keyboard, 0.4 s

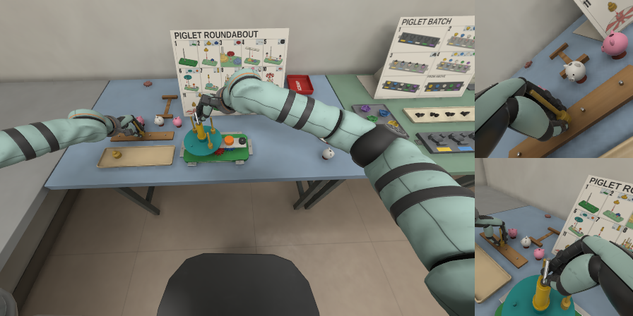R -117 366 377, -55 82 -18, -31 -1 95, 0, tips 9 37 102, 20 43 106, 4 42 105. L -377 494 436, 12 98 12, 11 11 -99, 4, tips 13 -29 104, 22 -50 107, 5 -42 103. Base. Head 1 46. Camera 518, 0 84 54, 100 0 0

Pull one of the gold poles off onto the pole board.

L> z2 thumb -2 9 3 index 4 -14 4 middle 0 2 -1
